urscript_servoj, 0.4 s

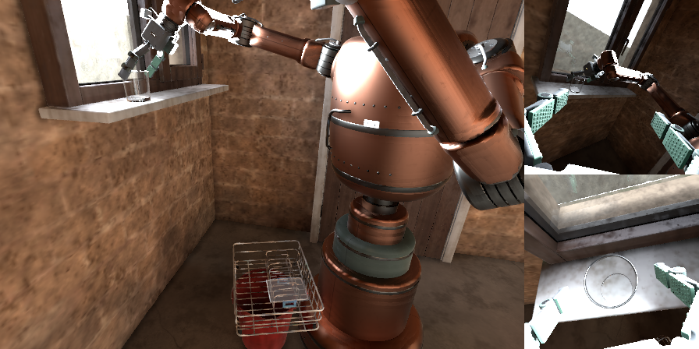R joints 95 79 -78 105 65 -87 -93, 719 -452 1126, 49 -41 -77, -64 -77 0, 138. L joints 59 39 -7 94 -63 71 -27, 545 33 1298, 1 -100 -8, -99 -2 15, 138. Torso joints 343. Camera 885 554 1182, -50 -78 -38, -85 53 2
servoj([1.6635, 1.3815, -1.3684, 1.8325, 1.1386, -1.5124, -1.6172]) # right
rq_move(1) # right
servoj([1.0303, 0.6766, -0.1162, 1.6460, -1.0991, 1.2378, -0.4787]) # left
rq_move(0) # left
set_torso([0.343])

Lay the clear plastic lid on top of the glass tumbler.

servoj([1.6820, 1.4254, -1.3302, 2.0934, 1.1805, -1.6397, -1.4336]) # right
servoj([1.0305, 0.6764, -0.1163, 1.6451, -1.0991, 1.2380, -0.4791]) # left
